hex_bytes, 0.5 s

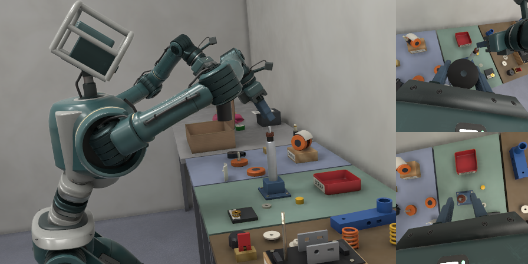R 191 275 1385, 46 88 10, 20 0 -98, 40. L 75 181 1523, 66 70 -25, -35 -1 -94, 52. Base. Camera 539, -2 21 98, 99 11 0

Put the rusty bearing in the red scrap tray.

7177B5A097FC82A80CA298008008008008008009DA800800800
